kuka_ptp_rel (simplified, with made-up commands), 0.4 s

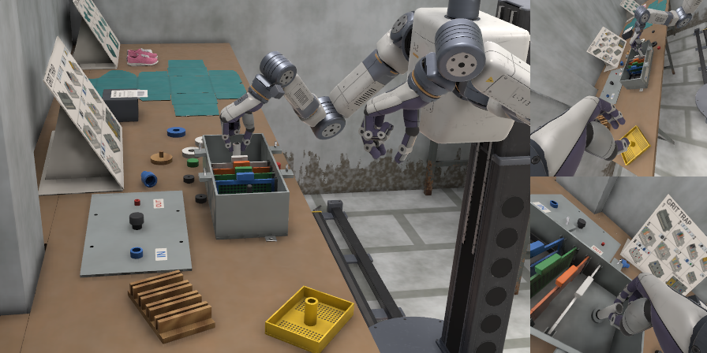R joints 35 19 -31 114 15 -103 36, 553 -129 99, 0 0 -100, 100 -1 0, 7, tips 15 31 124, 16 59 125, 7 45 63, -10 43 56, -22 41 51. L joints 103 97 -73 100 120 -92 -40, 381 480 318, 0 0 -100, -65 76 0, 24, tips 15 -28 124, 24 -66 125, 6 -66 125, -10 -40 66, -21 -39 60. Torso joints 655. Base. Camera 792 1525 752, -17 -90 -40, -98 18 3

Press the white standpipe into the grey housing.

R: PTP_REL {A1 -0.49, A2 0.09, A3 -0.12, A4 -0.56, A5 -0.27, A6 1.02, A7 -0.07}
R: GRIP(0.0)
L: GRIP(23.8)
